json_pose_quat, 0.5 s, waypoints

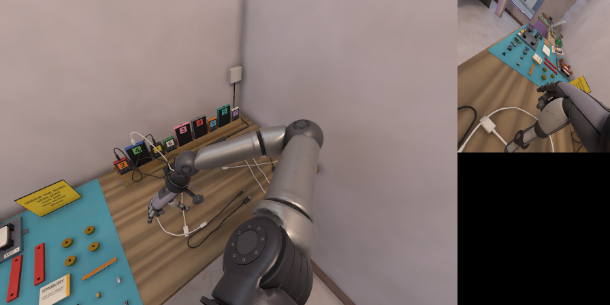R 370 -219 940, -7 7 -99, 66 75 0, 81, tips 13 -20 98, 14 97 100, 4 55 88, -11 59 92. Base. Head -63 46. Camera 86 -74 1494, 31 -61 -72, -89 -45 0
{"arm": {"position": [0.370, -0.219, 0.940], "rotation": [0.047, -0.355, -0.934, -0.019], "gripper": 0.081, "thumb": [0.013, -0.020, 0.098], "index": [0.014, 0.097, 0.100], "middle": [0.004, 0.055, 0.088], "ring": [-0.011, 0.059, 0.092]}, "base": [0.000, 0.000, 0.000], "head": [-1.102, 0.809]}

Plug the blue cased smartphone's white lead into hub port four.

{"arm": {"gripper": 0.057, "thumb": [0.013, -0.008, 0.104], "index": [0.013, 0.085, 0.105], "middle": [0.005, 0.037, 0.062], "ring": [-0.008, 0.034, 0.055]}}
